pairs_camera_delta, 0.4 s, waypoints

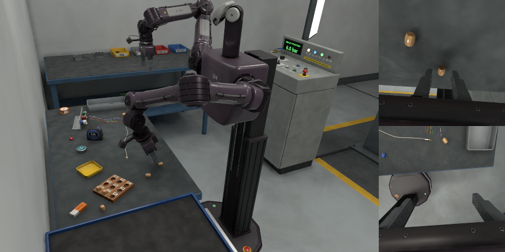R -225 -311 1589, -4 88 48, -43 -45 78, 110. L -144 135 1264, 31 75 59, -40 -46 80, 34. Base. Camera 775, 5 -88 -48

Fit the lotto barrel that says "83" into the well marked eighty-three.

R: position x=+0 y=+0 z=+0 rotation rx=+0.0 ry=+0.0 rz=+0.1 | L: position x=+10 y=+23 z=+17 rotation rx=+0.0 ry=-0.1 rz=-0.1 | base forward=+0 left=+0 turn_left=+0.0
